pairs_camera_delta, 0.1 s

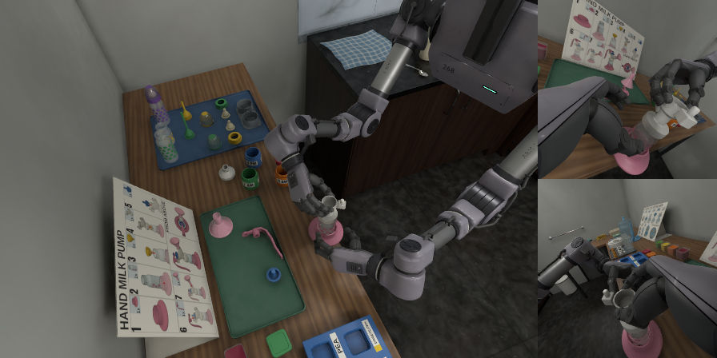R 167 67 879, 79 53 31, -26 75 -60, 33, tips 17 22 124, 22 69 125, 5 70 125, -12 63 121, -32 66 109. L 181 157 887, -17 -44 88, 97 -22 8, 69, tips 15 -5 124, 24 -88 125, 5 -88 125, -11 -40 66, -27 -37 59. Base. Camera 1733, -7 -61 -79

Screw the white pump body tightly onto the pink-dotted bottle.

R: position x=+1 y=+1 z=+1 rotation rx=-0.6 ry=-1.7 rz=-1.8 grip=-15 thumb thumb_x=+1 thumb_y=+34 thumb_z=-12 index index_x=-1 index_y=-19 index_z=-6 middle middle_x=+0 middle_y=-11 middle_z=-4 ring ring_x=+0 ring_y=-3 ring_z=-1 little little_x=+0 little_y=-2 little_z=+0 | L: position x=+0 y=+0 z=+0 grip=-1 thumb thumb_x=+0 thumb_y=+0 thumb_z=+0 index index_x=+0 index_y=-1 index_z=+0 middle middle_x=+0 middle_y=-1 middle_z=+0 ring ring_x=+0 ring_y=+0 ring_z=+0 little little_x=+0 little_y=+0 little_z=+0 | base forward=+0 left=+0 turn_left=+0.0
